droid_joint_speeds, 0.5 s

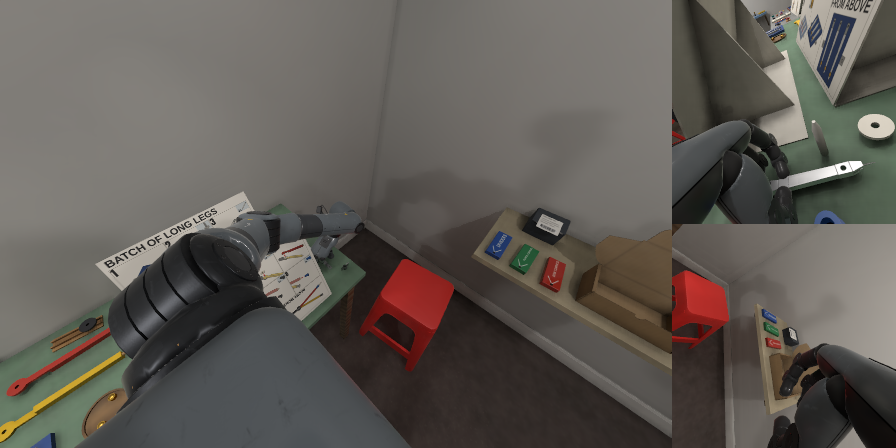R joints -33 56 40 126 81 -62 -48, 431 -505 343, 35 -27 -90, 73 68 7, 11, tips 18 27 108, 26 65 109, 6 44 74, -13 40 66. L joints 27 48 -46 61 68 -98 -151, 416 475 10, 0 22 -98, 96 26 6, 0, tips 17 -33 107, 25 -56 108, 6 -44 67, -13 -40 59. Torso joints 783. Base. Head 45 47. Camera 107 57 758, 48 48 -73, 71 -71 0

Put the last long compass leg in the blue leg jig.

[0.00, 0.00, 0.00, 0.00, 0.00, 0.00, 0.00, 0.88, 0.000, 0.000, 0.000, 0.000, 0.000, 0.000, 0.000, 0.000, 0.000, 0.000, 0.000, 0.000, -0.02, 0.05, 0.03, 0.10, 0.02, -0.05, 0.03, 1.00, 0.000, -0.008, -0.004, -0.001, 0.007, -0.003, 0.000, -0.002, -0.006, 0.000, -0.003, -0.004, 0.000, 0.000, 0.000, 0.000, 0.00, 0.00]
